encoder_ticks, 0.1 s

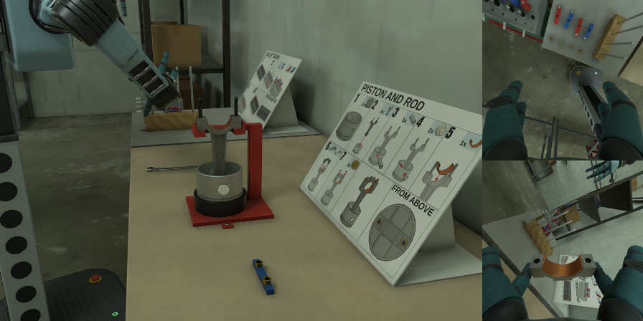R joints 75 97 -120 129 14 38 58, 341 -169 212, 39 92 -9, 39 -7 92, 112, tips 19 -92 115, 19 92 115, -19 51 132, -19 -51 132. L joints 146 72 -115 107 -65 113 -53, 377 345 422, 0 0 -100, 0 -100 0, 112, tips 19 66 131, 19 -66 131, -19 -66 131, -19 66 131. Torso joints 741. Base. Camera -154 -1362 416, 51 79 -33, 84 -55 0
2898,3155,682,3516,2211,2484,2708,112,19,-92,115,19,92,115,-19,51,132,-19,-51,132,3714,2870,743,3271,1310,3335,1443,112,19,66,131,19,-66,131,-19,-66,131,-19,66,131,741,0,0,2048

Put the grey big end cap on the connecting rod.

2907,3193,631,3607,2188,2498,2456,112,19,-91,115,19,92,115,-19,30,133,-19,-30,133,3714,2870,744,3271,1310,3335,1443,112,19,66,131,19,-66,131,-19,-66,131,-19,66,131,741,0,0,2048
